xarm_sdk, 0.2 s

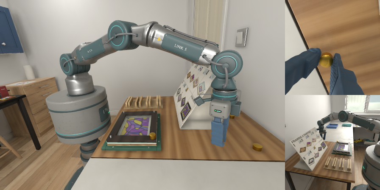R 713 -342 44, 2 -2 -100, 57 82 0, 24. Base. Camera 520 -757 352, -13 94 -32, 99 11 -8
arm.set_servo_cartesian([713.1, -342.4, 44.1, -179.8, 1.4, 145.4])
arm.set_gripper_position(223)
base.move(0.0, 0.0, 0.0)

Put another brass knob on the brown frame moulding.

arm.set_servo_cartesian([681.1, -378.8, 52.5, -179.6, 2.3, 157.4])
arm.set_gripper_position(5)
base.move(0.1, 0.0, 0.0)
